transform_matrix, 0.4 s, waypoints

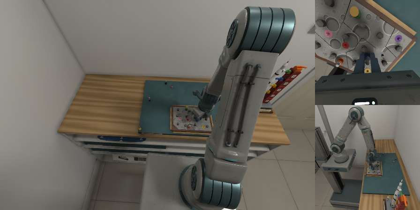R 417 -41 48, 0 1 -100, 61 -79 -1, 14. Base. Camera -5 157 756, 57 6 -82, 10 -99 0
matrix: 0.792 0.610 -0.003 0.417 0.610 -0.792 0.006 -0.041 0.002 -0.007 -1.000 0.048; gripper: 0.014
base: 0.000 0.000 0.000

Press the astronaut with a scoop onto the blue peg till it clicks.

matrix: 0.792 0.610 -0.003 0.417 0.610 -0.792 0.007 -0.040 0.001 -0.007 -1.000 0.035; gripper: 0.000
